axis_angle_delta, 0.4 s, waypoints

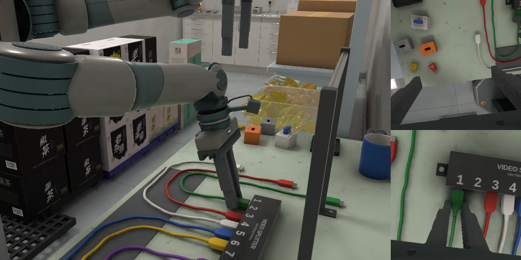R 680 138 836, 28 0 -96, 0 -100 0, 19. L 585 398 1117, 0 0 -100, 0 -100 0, 128. Camera 876 -518 1256, -38 85 -36, 91 41 1

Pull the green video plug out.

right position: -1.5 -1.1 0.1; rotation: -0.13 0.99 0.00 0.9; gripper: 0.0
left position: -0.3 0.0 0.1; rotation: 0.34 -0.94 0.07 0.2
